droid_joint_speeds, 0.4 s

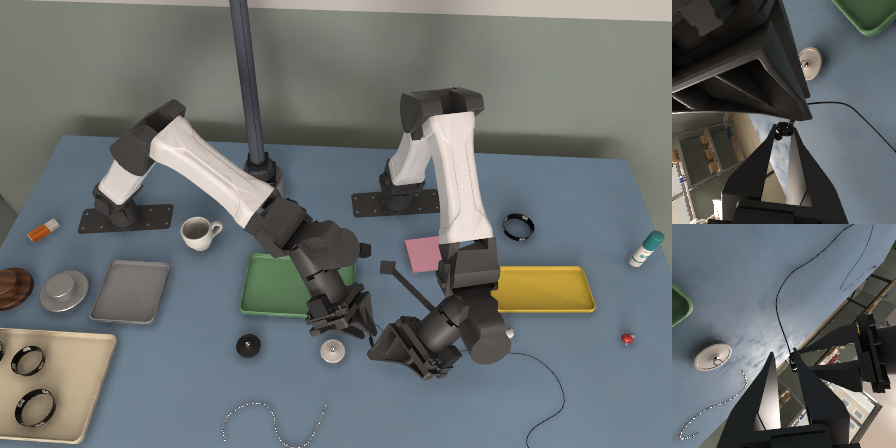R joints 57 38 78 17 108 68, 401 192 81, 64 41 -65, 10 79 60, 23. L joints -5 18 105 35 48 28, 443 204 85, 33 -65 -69, -27 63 -73, 19. Camera 767 114 882, -60 4 -80, 7 100 0

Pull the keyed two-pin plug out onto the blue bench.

[0.00, 0.04, -0.09, 0.02, -0.01, -0.01, 0.75, 0.00, 0.00, 0.00, 0.00, 0.00, 0.00, 0.79]
